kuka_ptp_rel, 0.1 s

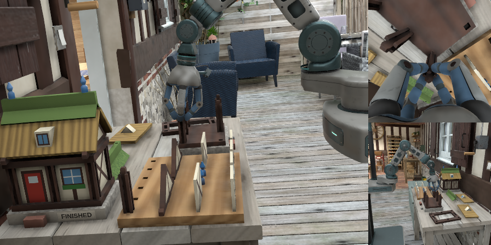R joints 58 -43 25 108 -7 37 -99, 565 -217 137, 19 4 -98, 2 100 5, 16, tips 0 -17 158, 18 0 157, 0 18 157, -17 0 158. Torso joints 585. Base. Camera 459 1105 460, 7 -96 -25, -99 -5 -10

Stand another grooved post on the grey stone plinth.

GRIP(21.2)
SET_thumb({thumb_x 0.0, thumb_y -2.6, thumb_z 0.2})
SET_index({index_x 2.6, index_y 0.0, index_z 0.1})
SET_middle({middle_x 0.0, middle_y 2.5, middle_z 0.1})
SET_ring({ring_x -2.6, ring_y 0.0, ring_z 0.2})
